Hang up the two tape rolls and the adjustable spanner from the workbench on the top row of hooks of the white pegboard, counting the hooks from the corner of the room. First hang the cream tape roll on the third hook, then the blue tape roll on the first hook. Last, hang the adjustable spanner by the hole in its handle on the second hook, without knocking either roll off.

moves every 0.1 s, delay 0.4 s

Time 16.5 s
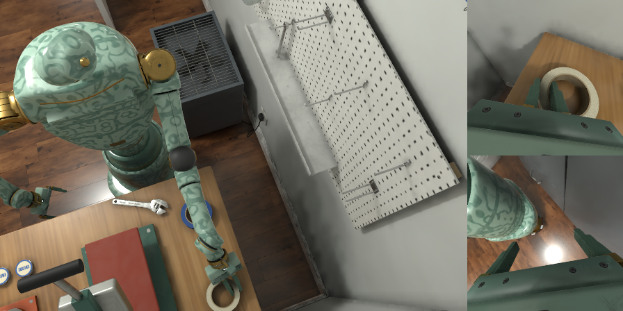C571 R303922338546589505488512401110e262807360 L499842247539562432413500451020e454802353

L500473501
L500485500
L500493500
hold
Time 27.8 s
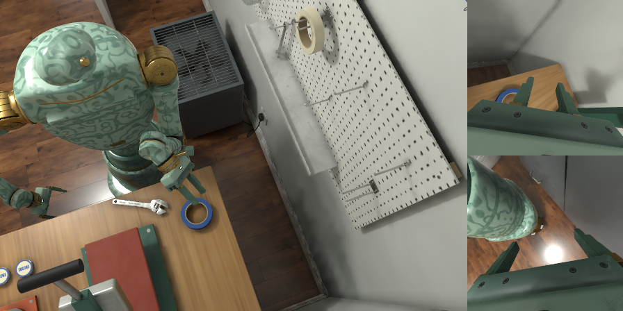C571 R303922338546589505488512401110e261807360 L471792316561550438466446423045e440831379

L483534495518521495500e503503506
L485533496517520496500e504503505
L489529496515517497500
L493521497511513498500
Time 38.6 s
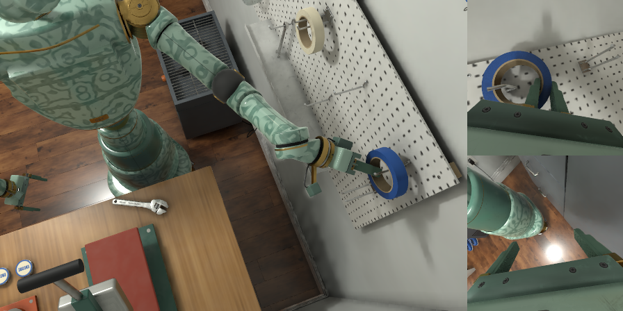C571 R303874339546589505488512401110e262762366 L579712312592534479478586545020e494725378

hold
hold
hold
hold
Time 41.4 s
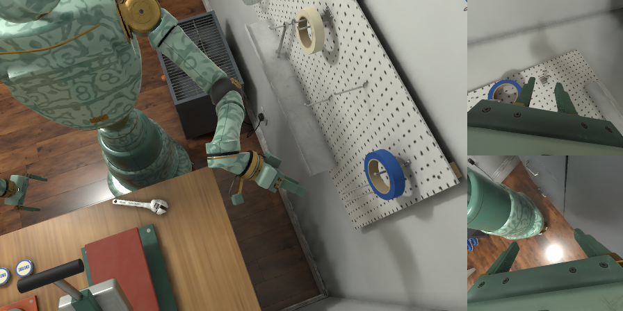C571 R303874339546589505488512401110e262762366 L535733308583548472477576561040e492745384

L443549508512510513500
L441550508512510514500
L441549508512511514500
L441549508512511514500
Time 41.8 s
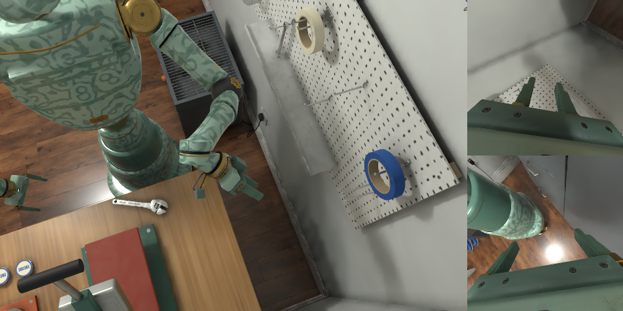C571 R303874338546589505487512401110e261762366 L510754312569565469477560577043e492752389

L441549508511510514500
L440549508511510514500
L441548507510510515500
L441548506510510515500
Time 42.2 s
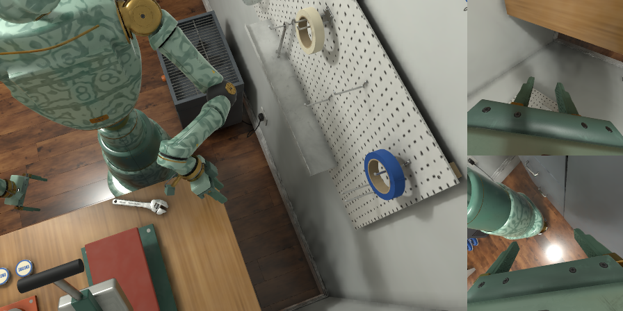C571 R303874338546589505488512401110e261762366 L488772315553580472480544587043e487759389

L441547506509510515500
L441547507508511515500
L440547506508511516500
L441546505508510516500e441521509
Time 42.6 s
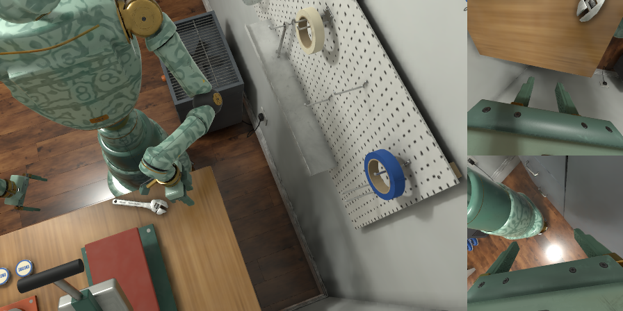C571 R303874339546589505488512401110e261762366 L459796319529594481488523596043e475770389

L443545505507510515500e436516509
L449540505506510514500e445508507
L459531504504508511500e464502502
L474520502502505507500e484500500
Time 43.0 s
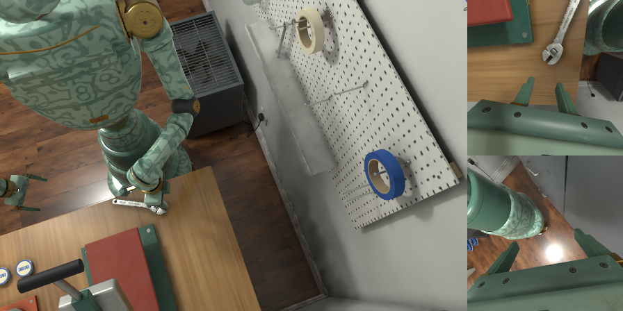C571 R303874339546589505488512401110e261762366 L434816321504600491499509600043e456781391

L488510501501503504500e495500499
L496504500500501502500e501500499
Le503500500
L500500500
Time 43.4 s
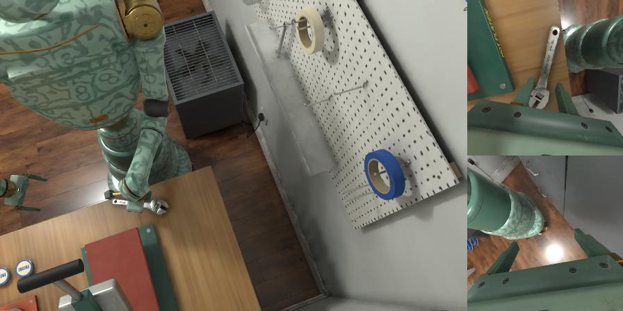C571 R303874338546589505488512401110e261762366 L412833323483599502512500599043e433785393

hold
hold
hold
hold
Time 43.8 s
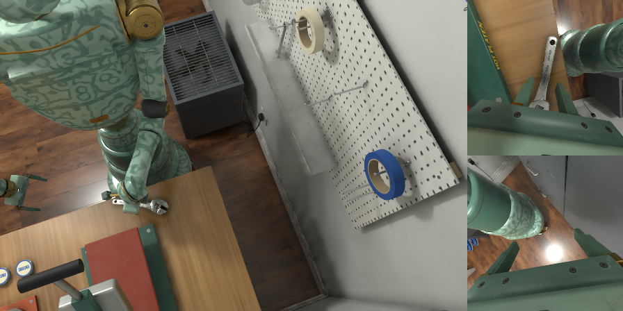C571 R303874338546589505488512401110e261762366 L408836324480598503514500599043e432785392

L501500500
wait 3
L501501501
L501503501
L500505500
L500505500500499500500
L500505500
L500505500500499500500
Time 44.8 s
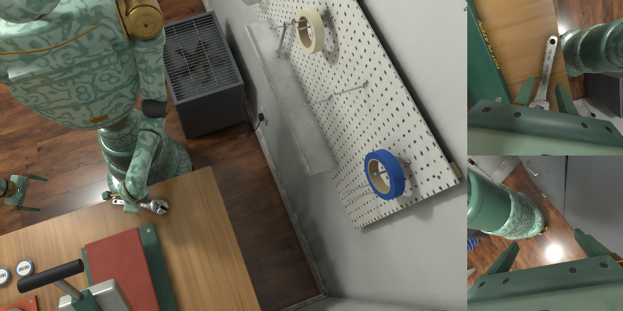C571 R303874338546589505488512401110e261762366 L409836324480598503514500599043e432785393

L500506500
L500506500500499500500e501500500
L500505500e503500500
L500505500e503500500
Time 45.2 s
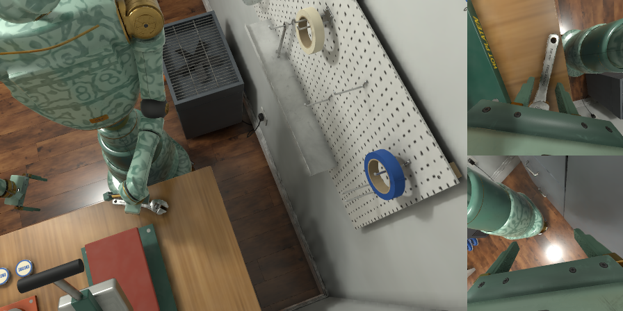C571 R303874338546589505488512401110e261762366 L409838324480598503513500599043e431785393

L500505500e502500500
L500505500e502500500
L501504500
L501503500
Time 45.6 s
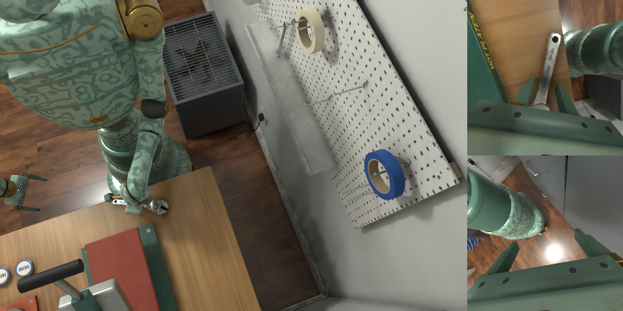C571 R303874338546589505488512401110e261762366 L408841323479598503512500599043e432785393

L500503501
L500503501
L500503500
L500503500
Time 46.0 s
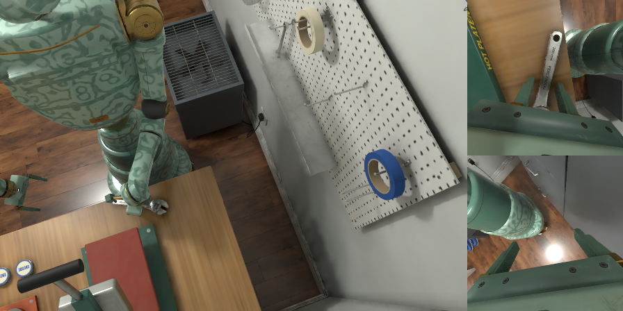C571 R303874338546589505488512401110e261762366 L409843323480598503512500599043e432785393

L500500500
hold
hold
hold
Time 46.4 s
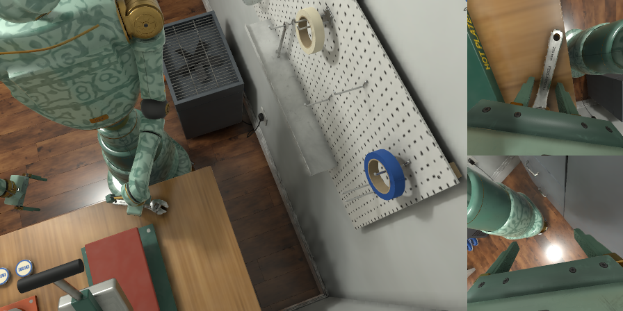C571 R303874339546589505488511401110e261762366 L409844324479598503512500599043e432785392

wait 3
L500499500500500500460
L500499500500500500460
L500499500500500500475
hold
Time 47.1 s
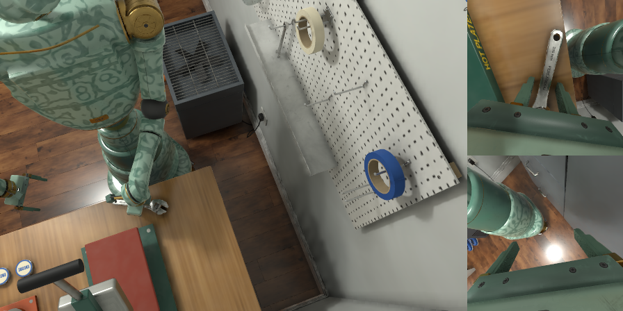C571 R303874339546589505488512401110e261762366 L409844323480598503512500599043e432785393

L500498500
L500492500
L500483500e500501501
L500470501e499500500
L500461501e499499498
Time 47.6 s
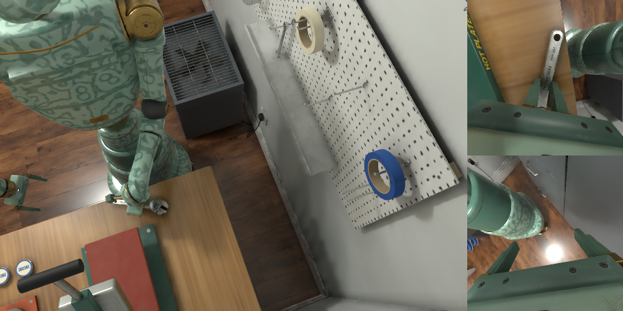C571 R303874338546589505488512401110e261762366 L408844323480598503512500599021e432785392

L500465500500500500500e502497496
L499476500e505497495
L500487500e505498497
Le502500499
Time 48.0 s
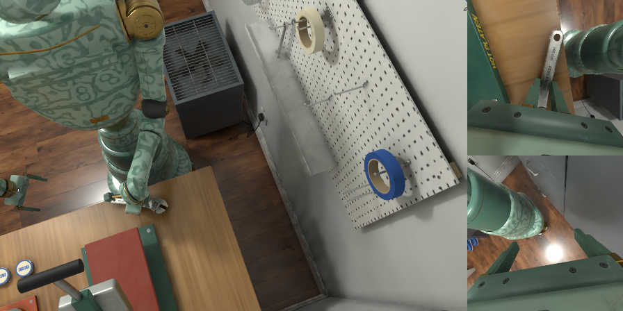C571 R303874338546589505488512401110e261762366 L409837324479598503512500599021e432786393

hold
hold
L502494494498497499500
L504487487496493499500
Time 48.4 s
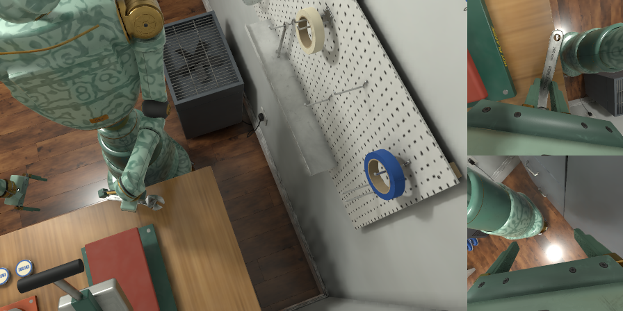C571 R303874338546589505488512401110e261762366 L408827324479598503512500599021e433785391

L510476476493487498500
L515468467490482496500
L520460461488478496500
L524457461487476497500
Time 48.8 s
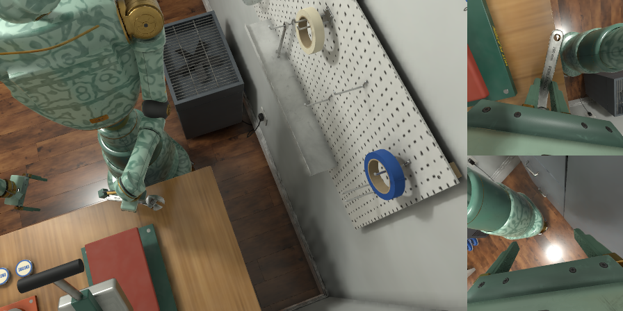C571 R303874338546589505488512401110e261762366 L409826323480598501510501599021e433785391

L528454463486475497500
L530454466486475497500
L533453470487475498500e506486483
L535453473487475499500e515486483
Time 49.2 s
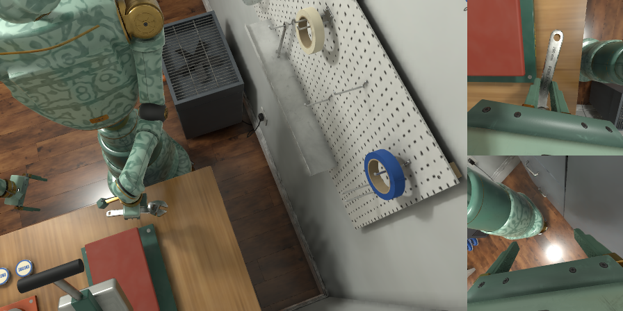C571 R303874338546589505488512401110e261762366 L415813309486598485486513598021e431781386

L537453477487475499500e514486484
L538454480487475500500
L539453484487475500500
L539454488488475500500e517484486
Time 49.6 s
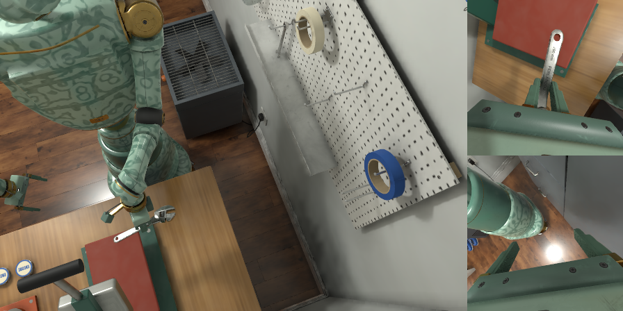C571 R303874339546589505488512401110e261762366 L428794294499593463452532582021e431776378

L542454491488475500500e522483486
L545454494487475501500e517483487
L544456499487475502500
L543457503488475502500
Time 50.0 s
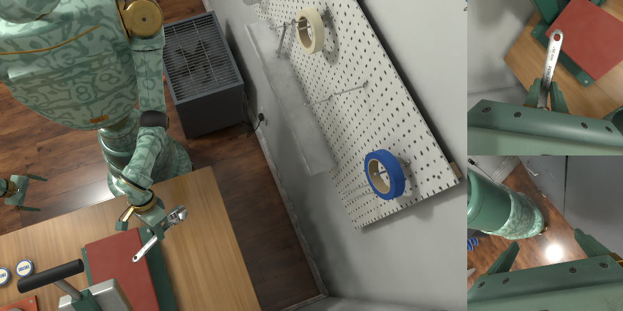C571 R303874338546589505488512401110e261762366 L444775285515585449427544552021e436769371

L543457506488475502500
L544459509488475502500
L544461513488475502500
L544461517489475502500
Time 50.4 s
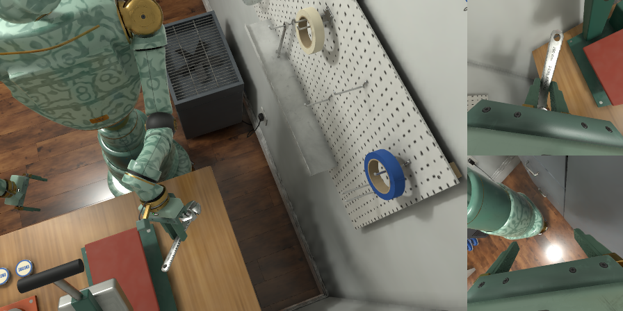C571 R303874338546589505488512401110e261762366 L463756282534576444413548513021e443762366

L542463521489475502500
L542464524489474503500
L541466527489474503500
L539468529489474503500
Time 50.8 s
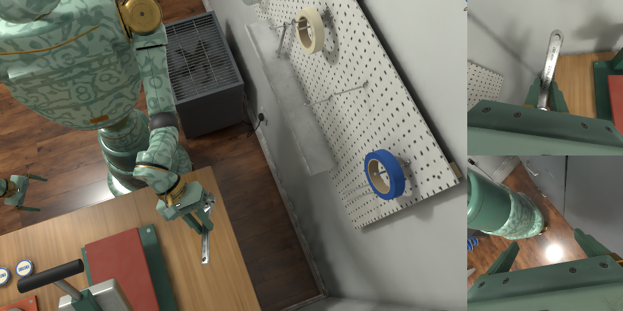C571 R303874338546589505488512401110e261762366 L482738285552568448415544471021e448754361

L538470533489474503500
L536471536490474504500
L534473538491474504500
L532475540491474504500e508477496
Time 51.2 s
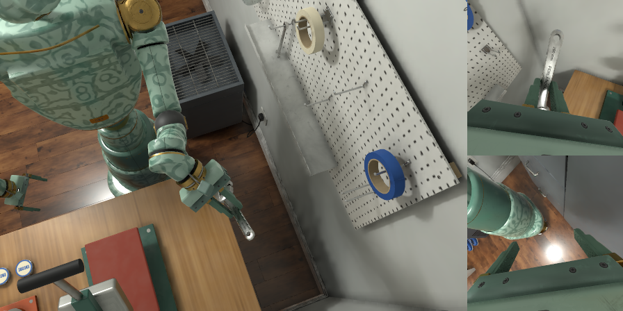C571 R303874338546589505488512401110e261762366 L500723295567563460431533435021e454746358

L529478542492474504500e502477495
L527479544493473504500e502474495
L524481545494473505500e503474497
L521483547494474505500e503472497
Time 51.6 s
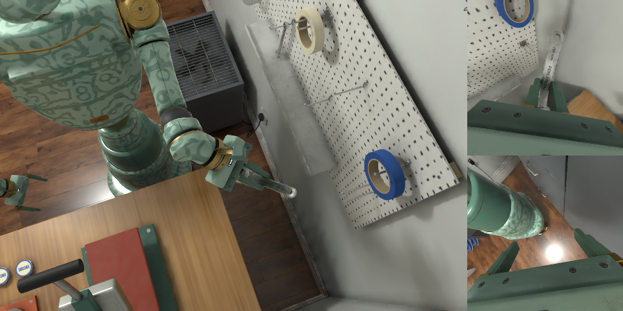C571 R303874338546589505488512401110e261762366 L516711309575562479460518410021e459737357

L517485545495475505500e502472498
L513487541496477505500
L507491530498484503500
L504494519499490502500
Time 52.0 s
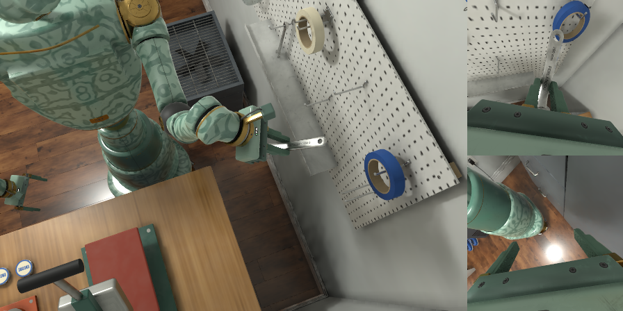C571 R303874338546589505488512401110e261762366 L529702328575566502498505400021e461726355

L501496508500495501500
L500498503
L500499501
hold
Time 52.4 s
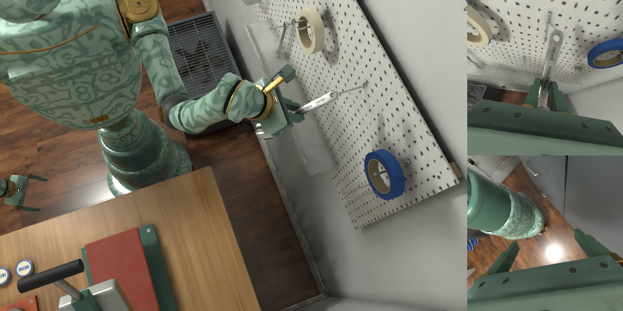C571 R303874339546589505488512401110e261762366 L535697345567571520530500404021e463716355

hold
hold
hold
hold
L498499501
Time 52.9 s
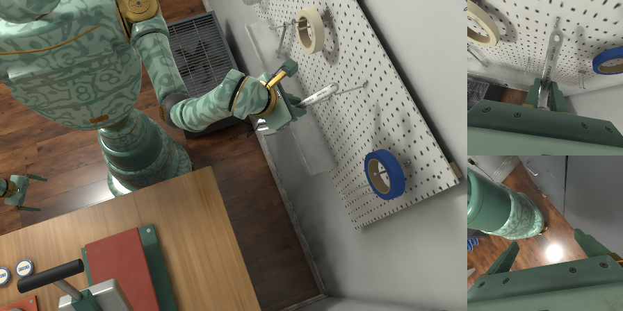C571 R303874338546589505488512401110e261762366 L535697347565572523534500406021e463715355

hold
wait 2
L500500500
L501502501
L502506502
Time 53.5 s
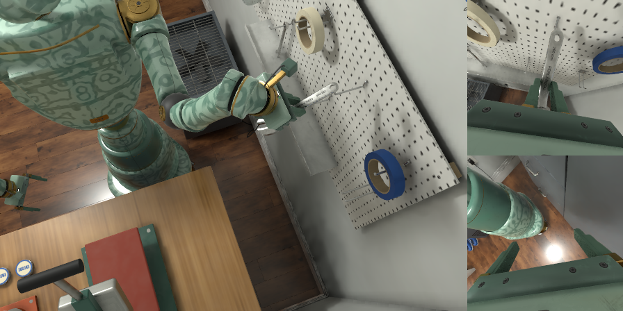C571 R303874338546589505488512401110e261762366 L535697347565572523534500406021e463715355

L503508502
L504509502
L503508502501500499500
L503507502501501498500
L503506502501501498500
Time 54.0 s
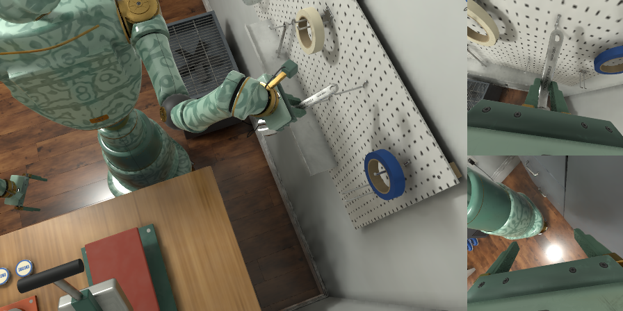C571 R303874338546589505488512401110e261762366 L536699347565572523534500406021e463716355

L503506502501500498500
L503506502501499497500
L504508502501499495500
L506509502502500493500
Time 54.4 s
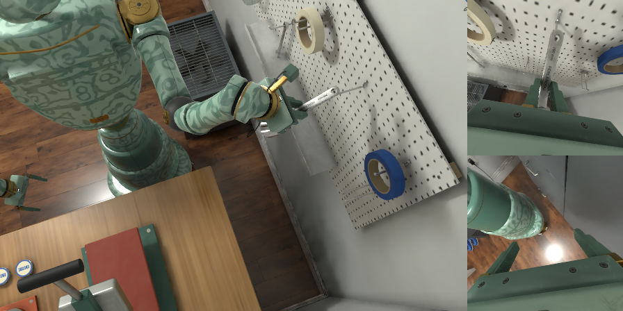C571 R303874338546589505488512401110e261762366 L537702348567570524533500406021e464721356

L507510503504500491500
L508510504505500488500
L509510504505500485500
L511510505505500484500
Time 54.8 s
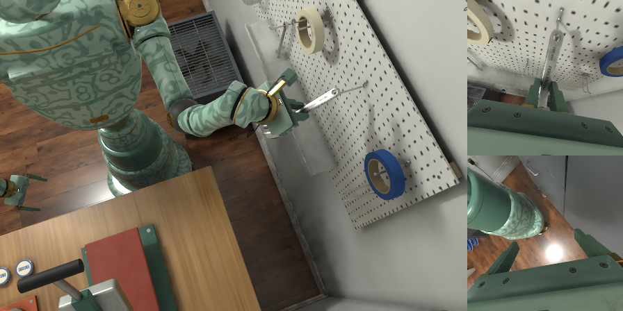C571 R303874338546589505488512401110e261762366 L539706349571566525534500406021e466727357

L512509505506500483500
L513508506507500482500
L515507506507500482500
L517506507506500481500
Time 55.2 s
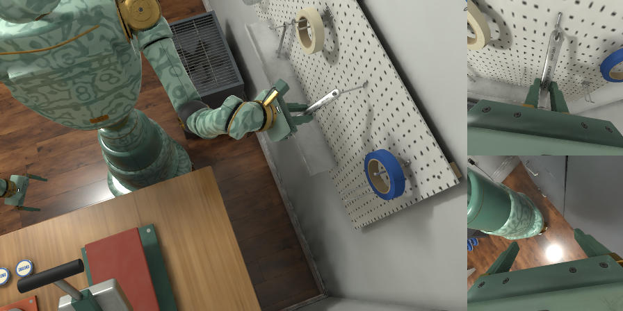C571 R303874338546589505488512401110e261762366 L543711350582549529533500406021e470740363

L519504508506500482500
L520503509506500482500e526510539
L521502508506500483500
L520502508506500485500
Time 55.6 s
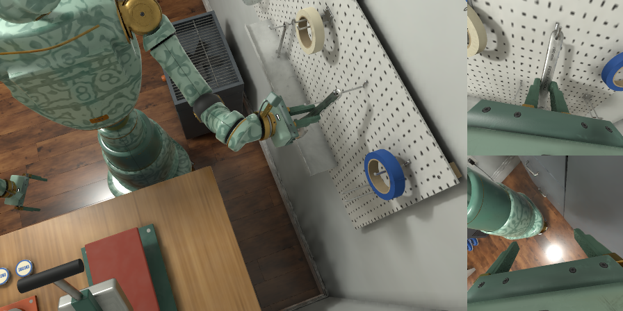C571 R303874338546589505488512401110e261762366 L549714352592523532533500406021e479754376

L516501507505500488500
L511501505503500491500
L506500503502500494500
L504500502
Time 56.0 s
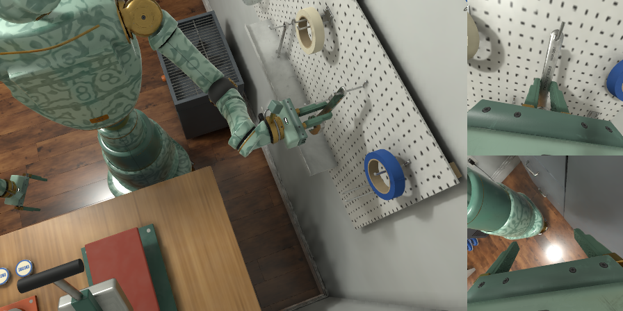C571 R303874339546589505488512401110e261762366 L558716355594496533533500406021e489759392

hold
L500499501500500499500
hold
hold
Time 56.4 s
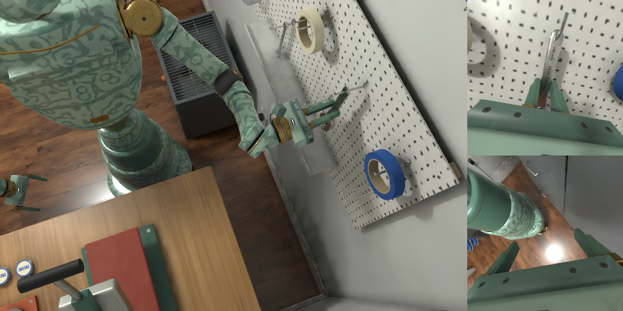C571 R303874339546589505488512401110e261762366 L562717357593483532533500406021e493759400

L500499500500500500520
hold
hold
hold
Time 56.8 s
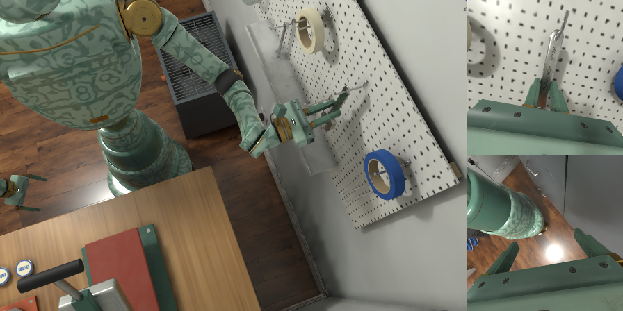C571 R303874338546589505488512401110e261762366 L563717357593483532533500406021e494759401

L499500500
L494500499
L488500497
L478500493
L468500488
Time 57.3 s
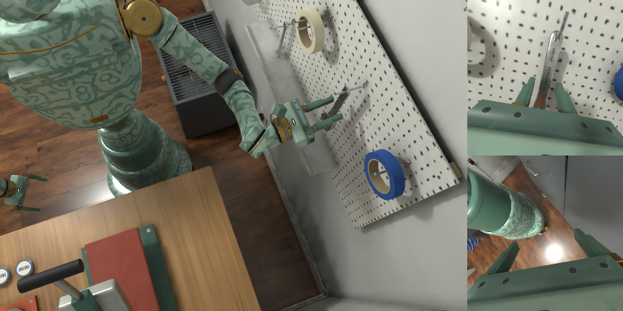C571 R303874338546589505488512401110e261762366 L563717357593483532533500406041e494759400

L458499485
L453499484
L461500487500499500500e478508482
L474500491
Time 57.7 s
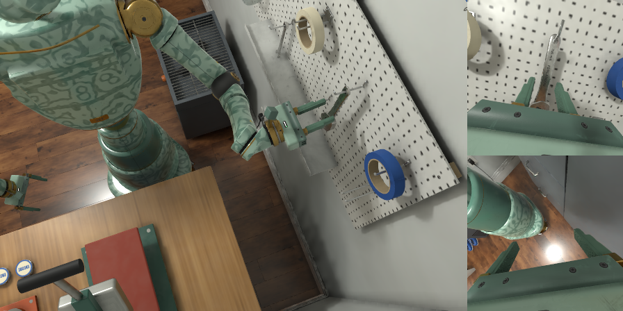C571 R303874339546589505488512401110e261762366 L556717355593483532533500405041e491761398

L488499496
hold
hold
hold
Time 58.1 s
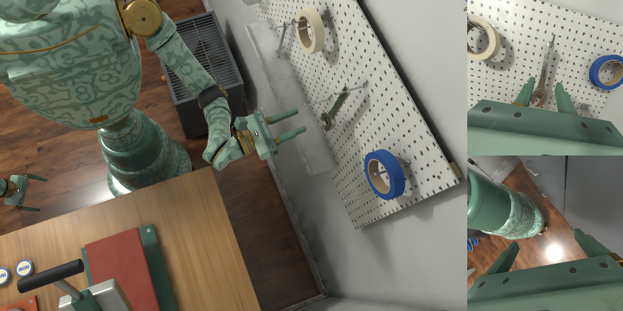C571 R303874338546589505488512401110e261762366 L538717348593483532533500406041e481766390

hold
hold
hold
hold
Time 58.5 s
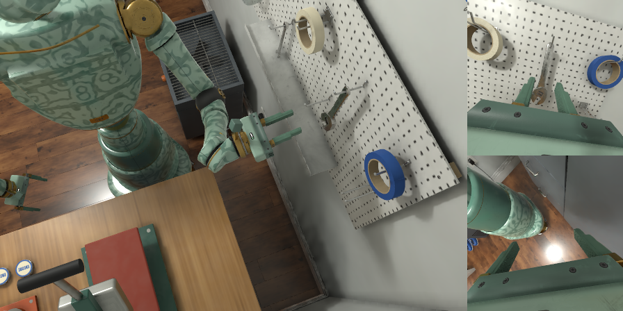C571 R303874338546589505488512401110e262762366 L537717348593483533533500406041e479767389

hold
hold
hold
hold
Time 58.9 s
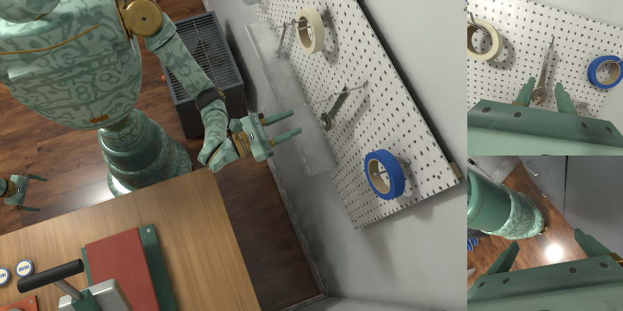C571 R303874339546589505488512401110e261762366 L537717348593483533533500406041e479767389

hold
hold
hold
hold
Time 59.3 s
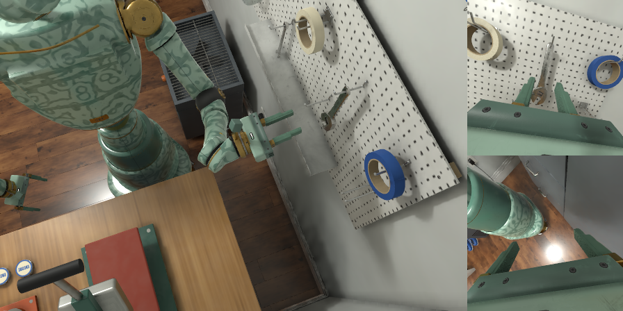C571 R303874339546589505488512401110e261762366 L537717348593483533533500406041e479767389

done
